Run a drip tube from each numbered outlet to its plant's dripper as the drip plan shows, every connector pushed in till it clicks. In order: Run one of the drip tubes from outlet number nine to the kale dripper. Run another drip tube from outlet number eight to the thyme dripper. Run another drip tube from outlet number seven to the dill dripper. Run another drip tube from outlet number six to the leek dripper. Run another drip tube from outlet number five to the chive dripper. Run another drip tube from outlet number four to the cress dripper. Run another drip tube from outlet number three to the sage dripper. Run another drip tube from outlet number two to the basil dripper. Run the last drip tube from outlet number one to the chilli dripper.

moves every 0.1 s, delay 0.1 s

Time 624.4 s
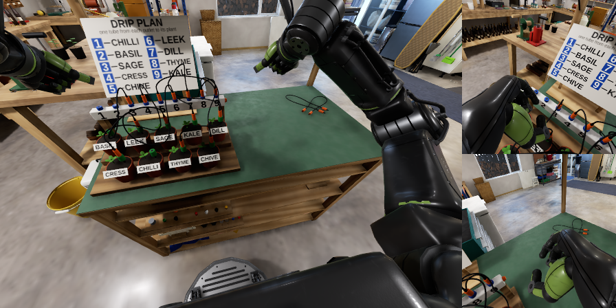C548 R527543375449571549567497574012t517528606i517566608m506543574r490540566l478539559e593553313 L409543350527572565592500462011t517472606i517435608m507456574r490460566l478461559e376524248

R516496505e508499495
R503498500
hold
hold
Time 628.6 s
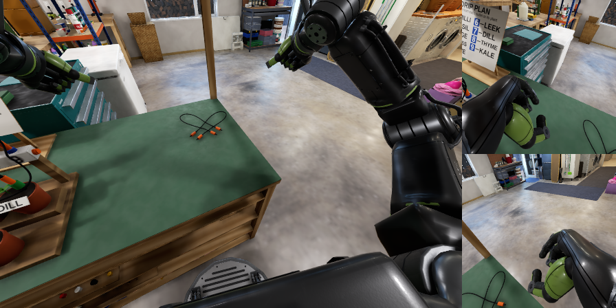C548 R533542377450572548569500572012t517528606i517566608m506543574r490540566l478539559e597552311 L409543350527572565592500462011t517472606i517435608m507456574r490460566l478461559e376524248

R462539511494497492500
R463538511494498492500
R464538511494497492500
R465537511494497492500e468504512
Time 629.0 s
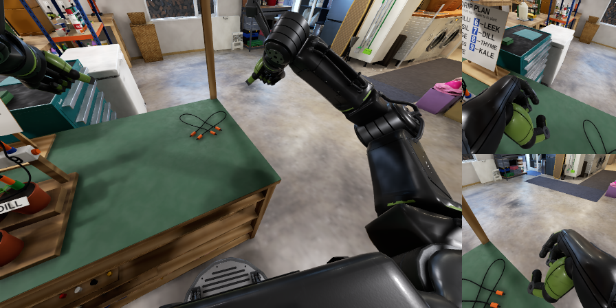C548 R519559382456581539566499575013t517527606i517567608m506543574r490540566l478539559e585556317 L409543350527572564592500462011t517472606i517435608m507456574r490460566l478461559e376524248

R465538511494497492500 L501498498
R465537510494497492500
R465538510494497492500
R464538511494498492500
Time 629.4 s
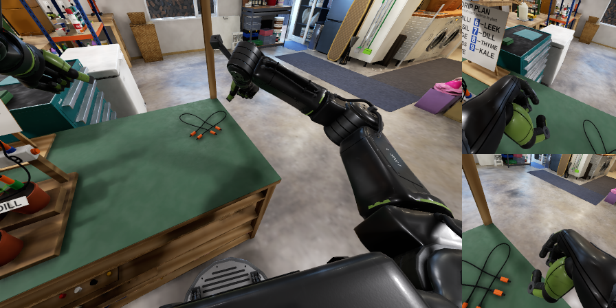C548 R503576387465589529562499578013t517527606i517567608m506543574r490540566l478539559e570558322 L409542350527572565592500462011t517472606i517435608m507456574r490460566l478461559e376523247

R464538511494498492500
R465538511494497493500
R466539511494497493500
R470541510495497493500
